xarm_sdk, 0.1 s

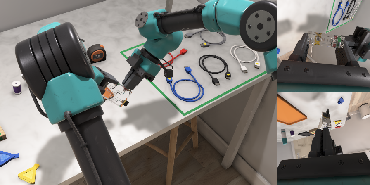R 670 32 150, -17 63 -76, -98 -14 11, 3. L 673 108 149, 23 -73 -64, 17 -62 76, 60. Camera -127 389 990, 63 -31 -71, -36 -93 9
right.set_servo_cartesian([670.0, 32.2, 149.6, 171.9, 39.9, -87.1])
right.set_gripper_position(25)
left.set_servo_cartesian([672.6, 108.1, 148.9, 130.1, -1.2, 16.8])
left.set_gripper_position(539)

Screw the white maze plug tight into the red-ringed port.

right.set_servo_cartesian([669.1, 32.4, 149.6, 159.1, 35.7, -107.5])
right.set_gripper_position(0)
left.set_servo_cartesian([672.6, 108.4, 149.5, 129.9, -1.4, 16.6])
left.set_gripper_position(449)
